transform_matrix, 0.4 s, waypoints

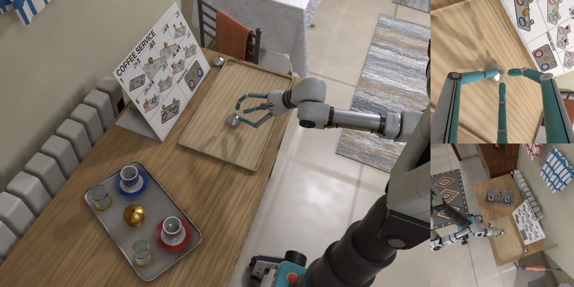R 452 -386 68, 70 -9 -71, 24 -91 35, 28, tips 0 -20 199, 18 10 199, -17 10 199. Base. Camera 263 473 1049, 18 -57 -80, -93 -37 5
matrix: 0.674 0.237 0.700 0.452 0.413 -0.906 -0.090 -0.386 0.613 0.350 -0.708 0.068; gripper: 0.028; thumb: 0.000 -0.020 0.199; index: 0.018 0.010 0.199; middle: -0.017 0.010 0.199
base: 0.000 0.000 0.000

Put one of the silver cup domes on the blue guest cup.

matrix: 0.674 0.237 0.700 0.475 0.412 -0.907 -0.090 -0.389 0.613 0.349 -0.709 0.046; thumb: 0.000 -0.021 0.200
